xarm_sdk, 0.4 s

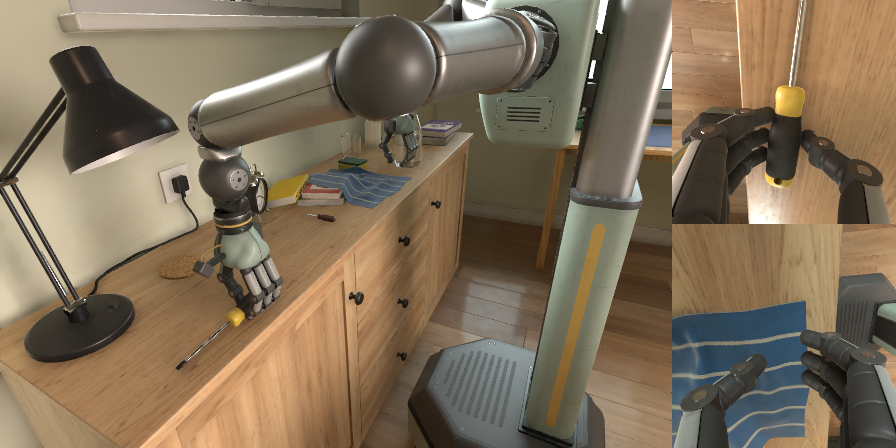R 435 -201 299, 1 1 -100, -100 1 -1, 33, tips 0 -27 144, 23 24 147, 0 24 147, -23 24 147. L 406 562 253, -1 -1 -100, 100 0 -1, 27, tips 0 24 145, 23 -17 146, 0 -21 146, -23 -22 146. Base. Camera -34 970 667, 47 -77 -43, -86 -50 -6
right.set_servo_cartesian([435.2, -201.0, 299.3, -179.7, 0.4, -90.6])
right.set_gripper_position(225)
right.move_thumb(0.0, -26.6, 144.5)
right.move_index(23.0, 24.5, 146.7)
right.move_middle(0.0, 24.5, 146.7)
right.move_ring(-23.0, 24.5, 146.7)
left.set_servo_cartesian([406.5, 561.7, 253.2, -179.3, 0.5, 89.7])
left.set_gripper_position(183)
left.move_thumb(0.0, 23.9, 144.9)
left.move_index(23.0, -17.5, 146.2)
left.move_middle(0.0, -20.9, 146.2)
left.move_ring(-23.0, -21.7, 146.2)
base.move(0.0, 0.0, 0.0)

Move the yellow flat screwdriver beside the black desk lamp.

right.set_servo_cartesian([435.2, -201.2, 299.3, -179.7, 0.5, -90.6])
right.set_gripper_position(230)
right.move_thumb(0.0, -27.0, 144.5)
right.move_index(23.0, 24.8, 146.8)
right.move_middle(0.0, 24.8, 146.8)
right.move_ring(-23.0, 24.8, 146.8)
left.set_servo_cartesian([406.4, 562.0, 245.3, -179.4, 0.1, 89.8])
left.set_gripper_position(84)
left.move_thumb(0.0, 10.9, 140.8)
left.move_index(23.0, -10.6, 144.1)
left.move_middle(0.0, -14.9, 144.4)
left.move_ring(-23.0, -16.2, 145.3)
base.move(0.1, 0.0, 0.0)
